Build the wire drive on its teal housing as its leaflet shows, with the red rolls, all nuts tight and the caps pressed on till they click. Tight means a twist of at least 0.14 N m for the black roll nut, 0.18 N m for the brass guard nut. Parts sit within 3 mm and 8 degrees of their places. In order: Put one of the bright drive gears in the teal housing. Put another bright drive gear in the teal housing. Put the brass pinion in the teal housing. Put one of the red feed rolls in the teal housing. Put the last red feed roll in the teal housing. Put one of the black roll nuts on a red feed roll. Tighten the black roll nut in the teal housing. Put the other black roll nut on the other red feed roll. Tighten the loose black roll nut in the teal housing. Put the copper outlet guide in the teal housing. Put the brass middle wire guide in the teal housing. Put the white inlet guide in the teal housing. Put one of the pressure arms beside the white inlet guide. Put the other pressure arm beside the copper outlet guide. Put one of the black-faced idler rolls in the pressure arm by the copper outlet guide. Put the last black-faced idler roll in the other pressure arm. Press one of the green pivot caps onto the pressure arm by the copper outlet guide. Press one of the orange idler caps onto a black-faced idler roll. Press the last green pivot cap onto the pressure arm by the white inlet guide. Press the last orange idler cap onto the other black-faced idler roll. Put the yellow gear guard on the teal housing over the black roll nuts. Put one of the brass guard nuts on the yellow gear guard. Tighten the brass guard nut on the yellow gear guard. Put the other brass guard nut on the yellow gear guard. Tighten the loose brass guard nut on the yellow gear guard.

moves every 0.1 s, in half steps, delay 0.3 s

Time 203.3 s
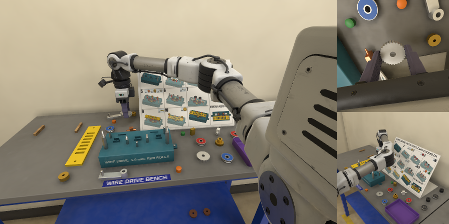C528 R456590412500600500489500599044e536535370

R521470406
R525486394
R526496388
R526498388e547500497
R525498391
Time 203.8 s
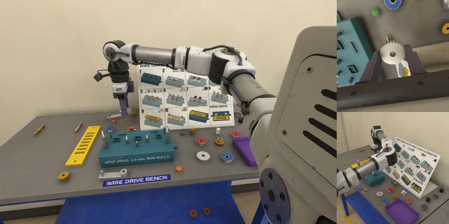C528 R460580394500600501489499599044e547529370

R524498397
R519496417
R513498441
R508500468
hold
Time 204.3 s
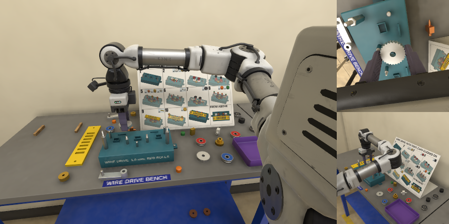C528 R466579368500600501489499599044e556527369

hold
hold
R499514498
R499528498
R499534498
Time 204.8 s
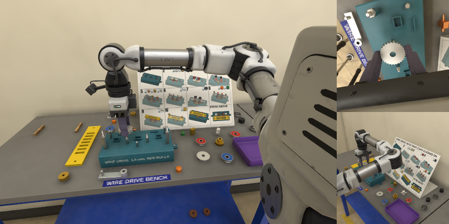C528 R467579364500600500489500599044e557527369

R499530498
R500524500
R500518500
R500510500
hold
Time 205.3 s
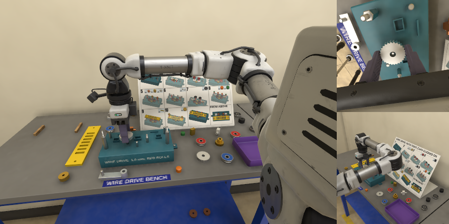C528 R467586364500600500489500599044e556530369

R500500500
hold
R500500500
R500508500
R500516500
R500522500
R500520500
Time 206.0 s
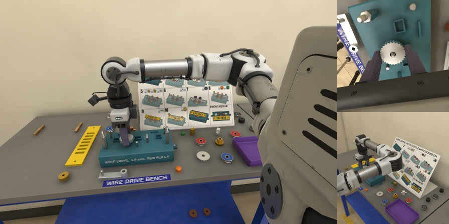C528 R467588364500600500489500599044e557531370

R500512500
hold
hold
R500504500500500500515
R500504500500500500507
hold
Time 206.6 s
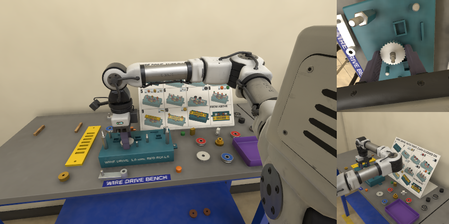C528 R467592364500600500489500599044e556533370

hold
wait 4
R501482502
R506460501500500500506
R525438498
R549434494
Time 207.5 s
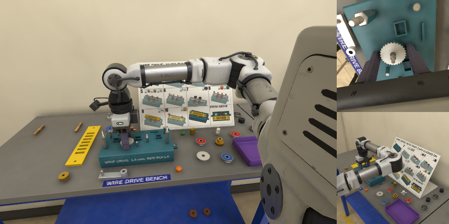C528 R467592364500600500489500599051e557533370

R575450493
R596474493
R608490492
R610494491e606512460
R609498489e604518454
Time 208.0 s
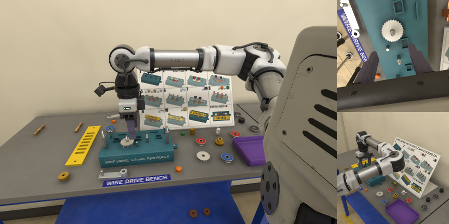C528 R478579363499600500489500599057e571526365

R607498490e601518446
R608498492
R608500492
R605510492499500498500
R598526492
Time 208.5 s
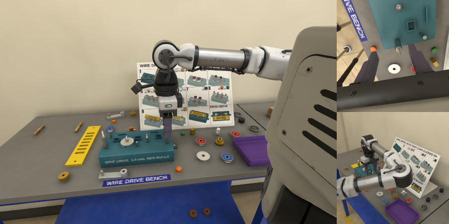C528 R506577361499600501489499599057e598530352

R578554493
R551574497
R525570498
R509552499
R502528499
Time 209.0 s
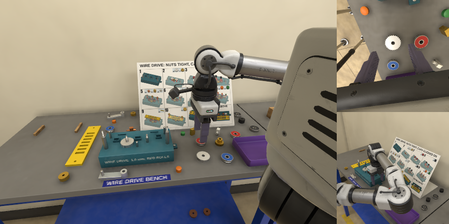C528 R530585359499600500489499599057e617540335

hold
hold
hold
hold
R498514501
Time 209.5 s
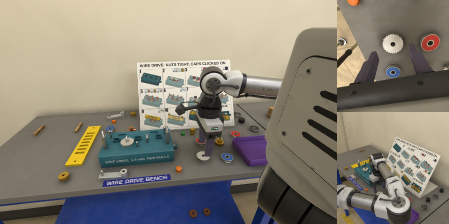C528 R532594358500600500489500599057e618543334

R498528501
R498536501
R500536500
R501534497
R500530500e497524499
R500518500
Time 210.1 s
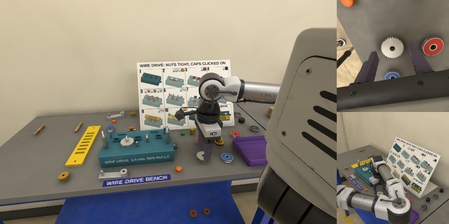C528 R531600359500600500489500599057e618546334

hold
hold
hold
R500500500500500500460
R500500500500500500460
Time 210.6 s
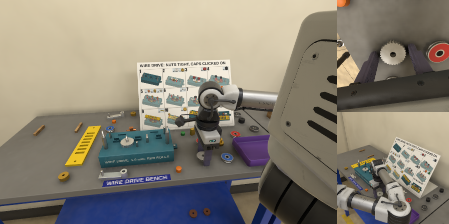C528 R531604358500600500489500599057e618549334

R500500500500500500460
hold
R500500500500500500460
R500500500500500500490
R500500500500500500490
R500500500500500500490
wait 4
R500476500
R500450500e498480504
R498432501e497472507
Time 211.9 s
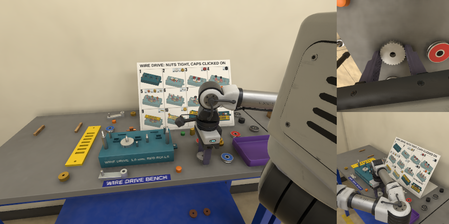C528 R531604358500600500489500599044e618549334

R498432501
R500454500
hold
R500498500
hold
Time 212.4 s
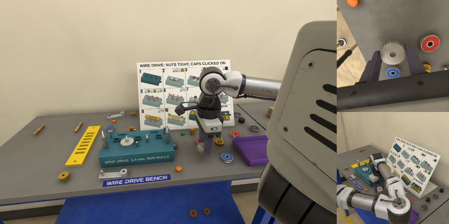C528 R531591359500600501489499599044e618543335

hold
hold
R497480499
R491458501
R467440505
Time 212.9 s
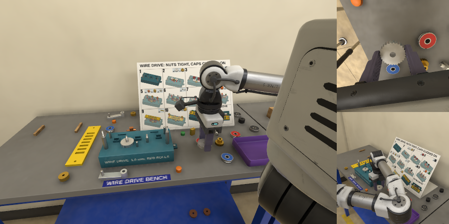C528 R531590358500600500489500599044e618543335

R443436509e452436547
R417444513e428414558
R402456516e416428564
R395464516e403450568
R395468516
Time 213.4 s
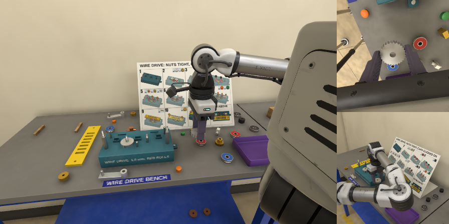C528 R521577360500600500489500599044e608530343

R395468516
R396474515
R408504514
R426536512
R457552507
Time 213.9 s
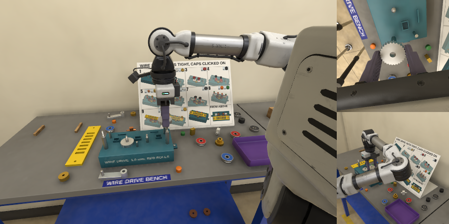C528 R494569364500600499489501599044e583519359

R483548504
R498528501
R502510499
hold
hold
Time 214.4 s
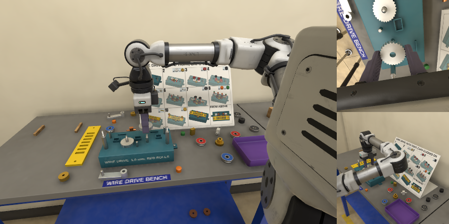C528 R484578366500600500489500599044e573522364

R500512500
R500524500
R500530500
R501526502
R500522500
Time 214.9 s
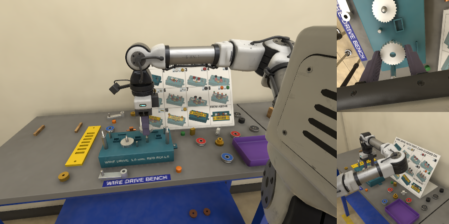C528 R484581366500600500489500599044e573524364

R500520500
R500518500
R500514500
hold
R500502500
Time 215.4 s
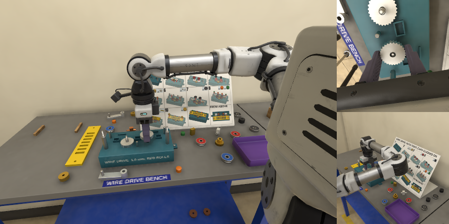C528 R484587366500600500489500599044e574526365

hold
hold
R500508500
R500516500
R500522500
R500520500
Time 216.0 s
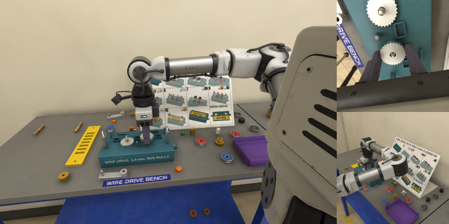C528 R484589366500600500489500599044e573527365

R500512500
hold
hold
R500504500500500500515
R500504500500500500507
hold
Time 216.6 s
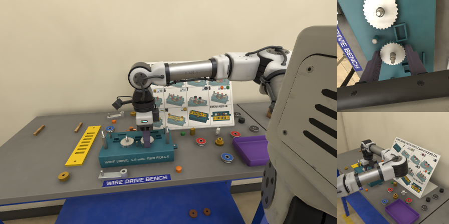C528 R483592366500600500489500599044e573529365

hold
hold
hold
hold
hold
hold
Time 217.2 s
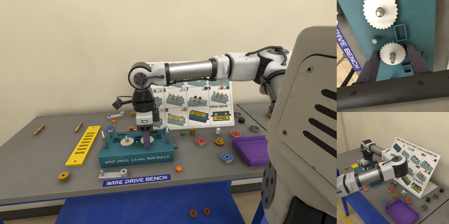C528 R483592366500600500489500599051e573529365

hold
R500480500
R502454499
R506420501
R516404502502500499479
R546416507
R579444514500500500500
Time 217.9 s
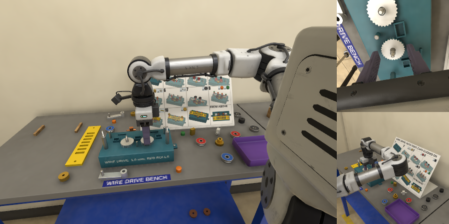C528 R484584366500600500489500599051e574525364

R604482519e595514458
R612512519
R613526520
R614528519
R614528519
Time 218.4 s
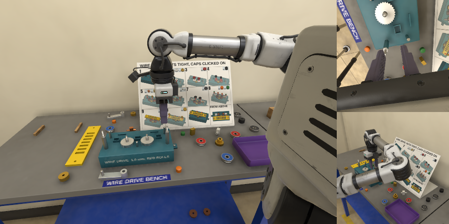C528 R504572369499600501489499599030e592523355

R614530519
R614528519499500498500
R612530519
R601542517
R584556513
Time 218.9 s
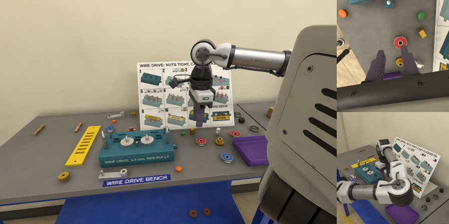C528 R533580374499600500489500599030e615531337

R552560509
R522552504
R506532501
hold
hold
